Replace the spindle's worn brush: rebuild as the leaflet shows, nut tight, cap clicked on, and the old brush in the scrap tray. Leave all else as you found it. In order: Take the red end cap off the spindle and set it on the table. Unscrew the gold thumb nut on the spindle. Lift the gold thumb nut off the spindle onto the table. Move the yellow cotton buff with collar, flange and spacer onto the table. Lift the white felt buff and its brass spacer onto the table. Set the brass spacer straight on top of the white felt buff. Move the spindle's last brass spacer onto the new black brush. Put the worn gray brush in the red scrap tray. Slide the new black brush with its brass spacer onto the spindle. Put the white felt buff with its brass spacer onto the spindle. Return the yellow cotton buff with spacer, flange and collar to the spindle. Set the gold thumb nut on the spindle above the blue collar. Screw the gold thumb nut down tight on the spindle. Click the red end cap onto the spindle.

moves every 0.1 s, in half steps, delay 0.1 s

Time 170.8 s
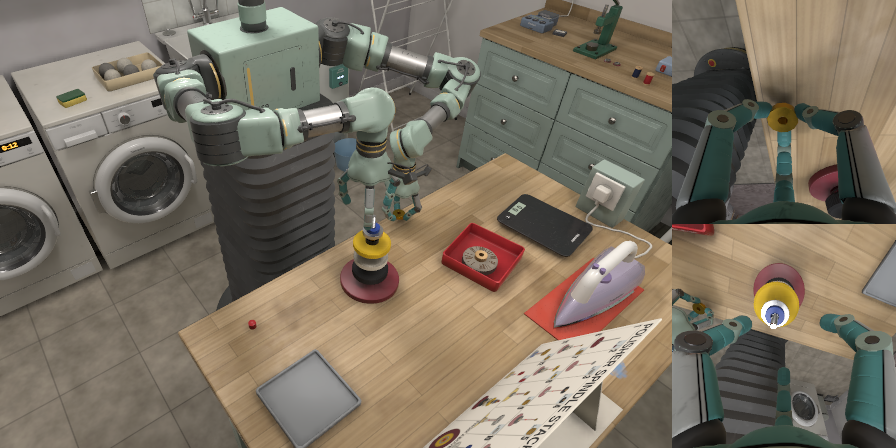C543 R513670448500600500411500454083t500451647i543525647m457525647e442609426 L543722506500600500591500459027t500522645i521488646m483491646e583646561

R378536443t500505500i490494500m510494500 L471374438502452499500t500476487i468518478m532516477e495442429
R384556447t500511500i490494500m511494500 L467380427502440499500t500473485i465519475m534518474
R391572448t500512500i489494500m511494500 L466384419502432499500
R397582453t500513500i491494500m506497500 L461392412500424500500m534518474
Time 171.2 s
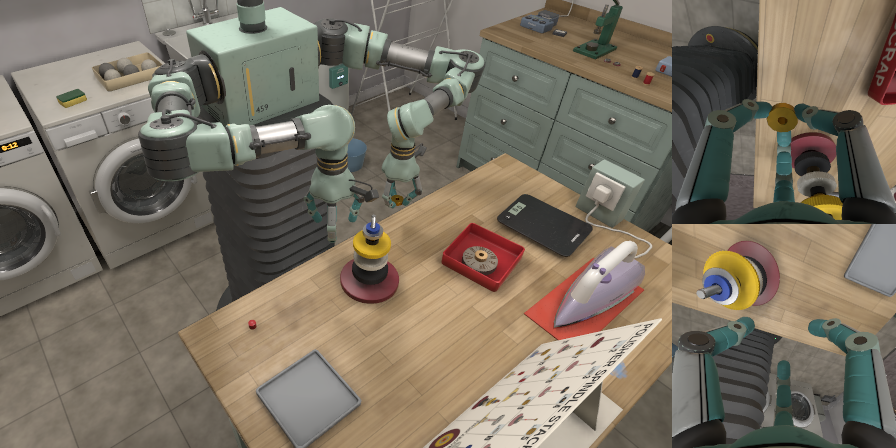C543 R493676438501600500412501453059t500459647i531518647m470517647e423615420 L539701496500600500599500486027t500521645i521488646m483491646e582637549

R400586454t500512500i495497500m505497500 L459396407500420500500
R401586456t500506500i497498500 L457400403500416500500
R401586456t500503499i496498499m503498499 L457402403500416500500
R401588456t500506498i491495497m509495497 L456406401500416500500
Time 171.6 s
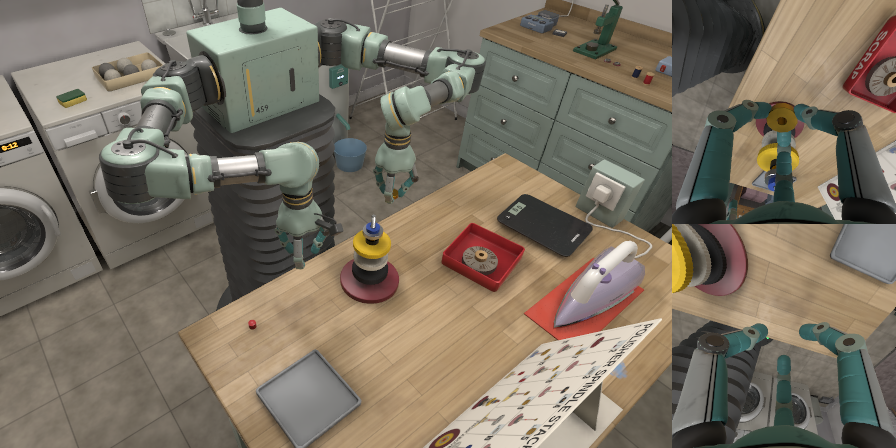C543 R477691430500600500412500453041t500471647i524514647m476514647e405623417 L532684480500600501594500533027t500521645i521488646m483491646e575630532

R402588455t500502500i499500500m501500500 L456412399500416500500
R405586456i502501501 L457426397499414498500i465520475m535517474
R408582457 L459446402497416499500
R424568466 L466466419497428499500
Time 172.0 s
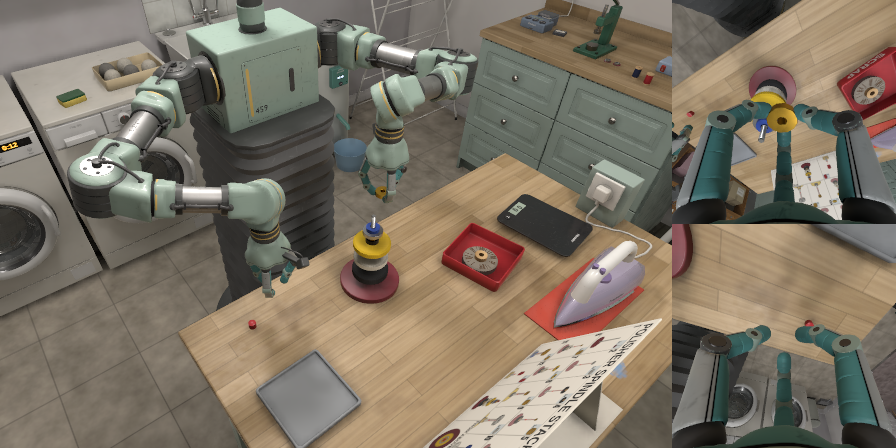C543 R460706422500600500411500453036t500473647i522513647m478513646e390631419 L525670462500600501567499574027t500521645i521488646m484490646e564623516

R443550475 L475484441498444501500
R470526488m499500500 L487492468498468501500
hold
L500496500
